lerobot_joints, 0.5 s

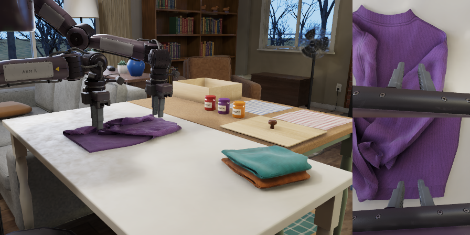R joints -20 8 -24 116 4 -95 -1, 314 -102 64, -1 3 -100, 37 -93 -4, 26. L joints 44 -11 -26 38 -58 -81 104, 547 -15 66, -3 7 -100, 36 -93 -7, 26. Torso joints 808. Base. Camera 255 -1187 367, 29 92 -26, 95 -30 0
{"right_j1.pos": -20.0, "right_j2.pos": 7.5, "right_j3.pos": -24.0, "right_j4.pos": 116.4, "right_j5.pos": 4.4, "right_j6.pos": -94.7, "right_j7.pos": -1.0, "right_grip.pos": 23, "left_j1.pos": 43.9, "left_j2.pos": -11.1, "left_j3.pos": -26.1, "left_j4.pos": 38.3, "left_j5.pos": -57.7, "left_j6.pos": -81.0, "left_j7.pos": 104.4, "left_grip.pos": 24, "t1.pos": 807.6, "forward.pos": 0.0, "left.pos": 0.0, "turn_left.pos": 0.0}

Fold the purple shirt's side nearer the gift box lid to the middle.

{"right_j1.pos": -19.8, "right_j2.pos": 7.9, "right_j3.pos": -24.7, "right_j4.pos": 116.4, "right_j5.pos": 4.5, "right_j6.pos": -94.8, "right_j7.pos": -0.3, "right_grip.pos": 23, "left_j1.pos": 43.4, "left_j2.pos": -10.9, "left_j3.pos": -25.7, "left_j4.pos": 39.1, "left_j5.pos": -58.4, "left_j6.pos": -81.4, "left_j7.pos": 104.7, "left_grip.pos": 24, "t1.pos": 807.6, "forward.pos": 29.3, "left.pos": -66.5, "turn_left.pos": 0.0}
